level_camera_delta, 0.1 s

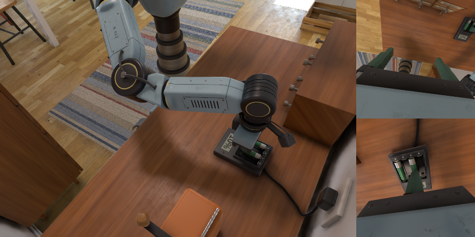R 125 586 333, 0 100 1, -56 1 -83, 0. L 223 300 675, 0 100 0, -57 0 -82, 110. Camera 640, -8 79 60, 99 11 0

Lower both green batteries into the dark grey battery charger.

R500502500500500500500 L500500500
